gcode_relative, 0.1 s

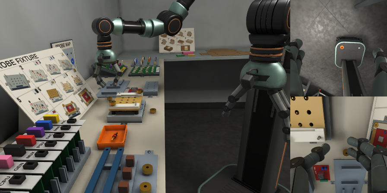R 563 -401 109, 0 0 -100, 76 -65 0, 31, tips 0 -25 145, 12 24 147, -12 24 147. L 484 182 114, 0 0 -100, 0 -100 0, 126, tips 0 75 145, 12 -74 147, -12 -74 147. Base. Camera 941 364 348, -56 -75 -35, -79 61 -5

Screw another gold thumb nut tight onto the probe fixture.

T1 G91 G1 X-8.7 Y-19.3 Z-8.7 A0.0 B0.0 C10.3 S31.6
